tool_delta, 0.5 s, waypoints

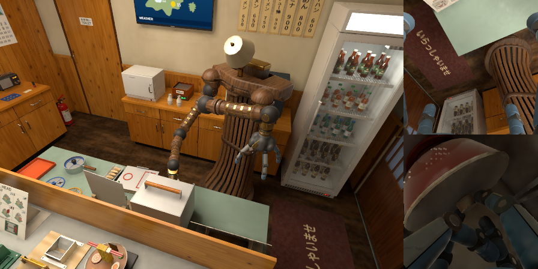R -151 1202 811, 2 58 -82, 2 -82 -58, 0, tips 0 34 122, 23 -3 185, 0 33 179, -24 -4 186. L 319 777 825, 0 100 1, -100 0 -5, 195, tips 0 110 179, 110 0 179, 0 -110 179, -110 0 179. Base. Camera 1319, 2 60 80, 100 -3 0

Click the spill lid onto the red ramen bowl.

R500498501499500500500t500500500i490503497m500500500r510503496 L499501500 B500500500
